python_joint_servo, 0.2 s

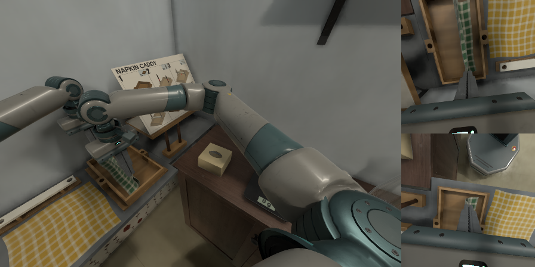R joints 92 16 -84 104 93 -96 66, 537 5 104, 0 0 -100, -38 92 0, 2. L joints 91 16 -83 67 88 -97 74, 730 88 104, 0 0 -100, -39 92 0, 2. Torso joints 605. Base. Camera 130 -45 532, 67 -41 -62, -53 -85 0
right.servo_j([1.609, 0.284, -1.469, 1.822, 1.631, -1.672, 1.148])
right.gripper.move(0.002)
left.servo_j([1.595, 0.281, -1.448, 1.175, 1.540, -1.699, 1.292])
left.gripper.move(0.002)
torso.move(0.605)
base.move(0.000, 0.000, 0.000)

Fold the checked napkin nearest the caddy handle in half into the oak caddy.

right.servo_j([1.566, 0.345, -1.495, 1.838, 1.581, -1.645, 1.099])
right.gripper.move(0.000)
left.servo_j([1.565, 0.211, -1.473, 1.091, 1.515, -1.650, 1.276])
left.gripper.move(0.006)
torso.move(0.606)
